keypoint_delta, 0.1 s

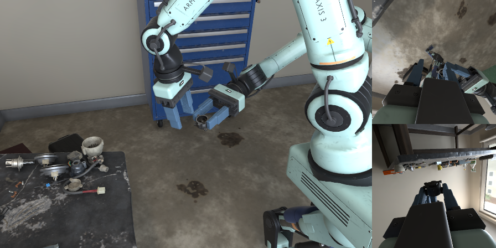R 50 429 636, -70 23 -68, 70 2 -71, 43. L -9 404 612, 20 97 12, 50 -20 84, 51. Camera 532, 0 57 82, 100 0 0

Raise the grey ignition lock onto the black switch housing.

R505492499507481486489498509 L441505485472509493503497501
